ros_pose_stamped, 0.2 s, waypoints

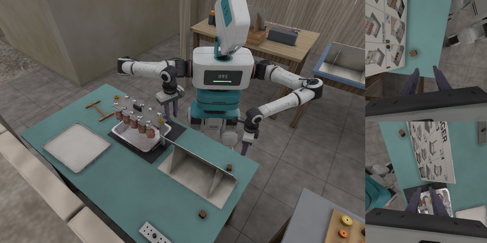R 340 -269 304, 0 0 -100, 57 -82 0, 33. L 417 126 141, -1 1 -100, -95 31 1, 47. Base. Camera 1173 -172 1091, -71 -3 -70, -4 100 -1
right_pose: {position: {x: 0.3401, y: -0.2693, z: 0.3042}, orientation: {x: -0.954, y: -0.300, z: 0.000, w: 0.001}}
right_gripper: {position: 0.0329}
left_pose: {position: {x: 0.4170, y: 0.1264, z: 0.1410}, orientation: {x: 0.589, y: -0.808, z: -0.008, w: 0.001}}
left_gripper: {position: 0.0469}
base: {forward: 0.0000, left: 0.0000, turn_left: 0.000}

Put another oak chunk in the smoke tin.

right_pose: {position: {x: 0.3401, y: -0.2694, z: 0.3034}, orientation: {x: -0.954, y: -0.300, z: -0.004, w: 0.003}}
left_pose: {position: {x: 0.4386, y: 0.0873, z: 0.1010}, orientation: {x: 0.634, y: -0.773, z: 0.001, w: -0.001}}
